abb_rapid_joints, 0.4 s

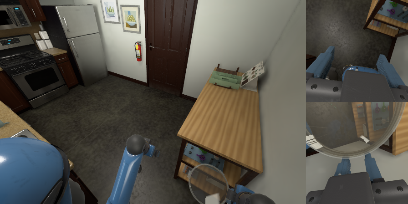R joints -4 -8 140 0 -108 -80, 416 -189 1108, 41 3 -91, 91 -10 40, 33. L joints 1 -3 139 0 -108 0, 450 220 1135, 47 1 -88, 2 -100 0, 94. Torso joints 828. Base. Head 25 38. Camera 109 37 1767, 71 33 -62, 42 -91 0
T_ROB_R: MoveAbsJ [-4.2,-8.3,140.1,0.2,-107.7,-80.0], vmax, fine, tool0;
T_ROB_R: g_MoveTo 33.4;
T_ROB_L: MoveAbsJ [0.5,-2.9,139.2,-0.2,-108.2,0.3], vmax, fine, tool0;
T_ROB_L: g_MoveTo 94.0;
Set_torso [828.1];
Set_base [0.0,0.0,0.0];
Set_head [25.0,38.0];

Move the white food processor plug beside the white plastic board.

T_ROB_R: MoveAbsJ [-4.1,-8.4,140.4,0.6,-107.7,-80.0], vmax, fine, tool0;
T_ROB_R: g_MoveTo 1.5;
T_ROB_L: MoveAbsJ [0.5,-3.1,139.4,-0.2,-108.2,0.3], vmax, fine, tool0;
Set_base [23.4,0.1,0.3];
Set_head [24.9,38.0];
